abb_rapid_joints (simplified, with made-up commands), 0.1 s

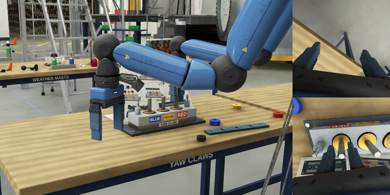R joints -3 19 80 0 -100 25, 554 -192 110, 0 0 -100, 38 93 0, 31. L joints 25 17 91 0 -108 -25, 490 408 149, 0 0 -100, 0 100 0, 94. Torso joints 834. Base. Camera -67 1209 463, 47 -85 -22, -88 -48 1
T_ROB_R: MoveAbsJ [-2.8,19.4,80.1,0.1,-99.6,25.0], v10, fine, tool0;
T_ROB_R: g_MoveTo 31.0;
T_ROB_L: MoveAbsJ [25.2,16.7,91.0,0.0,-107.7,-25.2], v10, fine, tool0;
T_ROB_L: g_MoveTo 94.0;
Set_torso [833.8];
Set_base [0.0,0.0,0.0];

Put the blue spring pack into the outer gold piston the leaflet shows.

T_ROB_R: MoveAbsJ [-2.5,17.3,88.8,0.1,-106.2,24.8], v400, fine, tool0;
T_ROB_R: g_MoveTo 61.0;
T_ROB_L: MoveAbsJ [25.2,16.6,91.2,0.0,-107.8,-25.2], v10, fine, tool0;
Set_base [0.1,0.0,0.0];
